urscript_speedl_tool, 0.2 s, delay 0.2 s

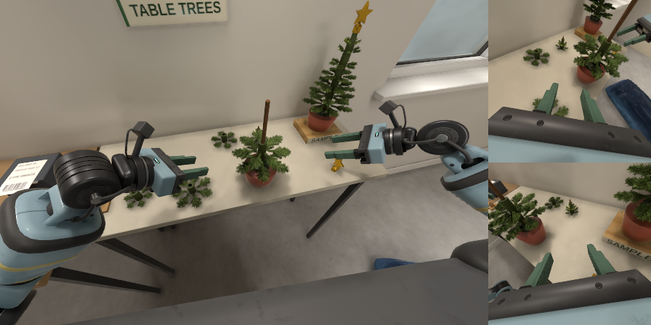R 263 358 362, -69 57 44, 53 0 85, 66. L -120 339 274, 60 56 58, 71 -3 -71, 44. Base. Head -8 50. Camera 1272, 0 77 64, 100 0 0

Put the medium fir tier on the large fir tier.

speedl(in_tool([0.000, 0.000, 0.000, 0.00, 0.00, 0.00]), a=5) # right
rq_move(102) # right
speedl(in_tool([-0.116, -0.049, 0.031, 0.23, -0.08, -0.11]), a=5) # left
rq_move(154) # left
set_base([0.000, 0.000, 0.00])
set_head([0.00, 0.00])
